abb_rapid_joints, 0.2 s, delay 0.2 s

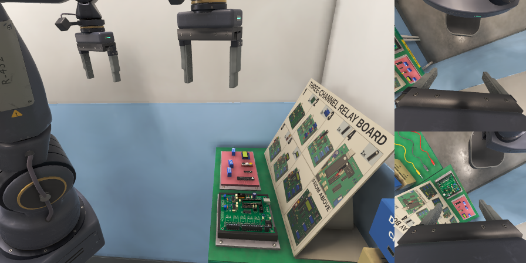R joints 16 -4 0 85 -19 94 -18, 335 -404 352, 0 0 -100, -1 100 0, 90. L joints -44 25 1 82 -15 87 47, 377 -16 319, 0 0 -100, 0 100 0, 110. Torso joints 507. Base. Camera -75 -631 460, 76 49 -43, 52 -85 -4
T_ROB_R: MoveAbsJ [15.7,-4.0,0.4,84.8,-19.2,93.7,-18.1], vmax, fine, tool0;
T_ROB_R: g_MoveTo 90.0;
T_ROB_L: MoveAbsJ [-43.6,25.1,0.9,82.4,-14.6,87.0,47.1], vmax, fine, tool0;
T_ROB_L: g_MoveTo 110.0;
Set_torso [507.0];
Set_base [0.0,0.0,0.0];

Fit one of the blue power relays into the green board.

T_ROB_R: MoveAbsJ [12.2,10.1,3.3,70.6,-20.7,95.7,-16.5], vmax, fine, tool0;
T_ROB_R: g_MoveTo 30.0;
